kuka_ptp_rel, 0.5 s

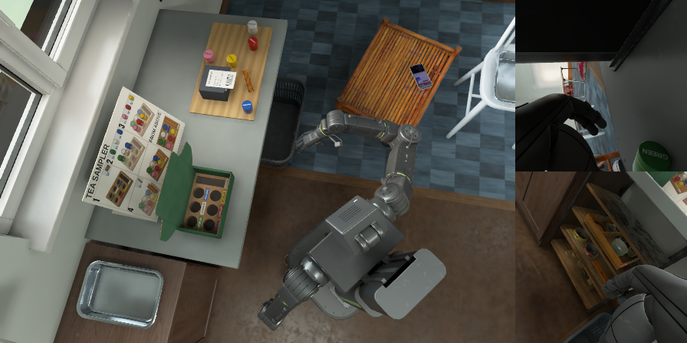R joints 44 60 -37 118 87 -73 -17, 452 -197 697, 0 0 -100, 45 89 0, 81, tips 13 -10 103, 18 89 104, 3 90 105, -11 90 102, -24 88 86. L joints -5 38 -79 101 63 -16 -128, 94 -15 339, 45 -55 -71, 77 64 0, 55, tips 12 -5 105, 20 -73 105, 5 -73 105, -9 -34 55, -18 -33 50. Torso joints 431. Base. Camera 103 218 2095, 29 -12 -95, -65 -75 -10

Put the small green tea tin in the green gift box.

R: PTP_REL {A1 -0.04, A2 -0.05, A3 -0.02, A4 -0.08, A5 -0.04, A6 0.01, A7 -0.06}
L: PTP_REL {A1 7.20, A2 -3.96, A3 -7.22, A4 -8.02, A5 12.84, A6 4.07, A7 -8.40}
L: GRIP(55.5)
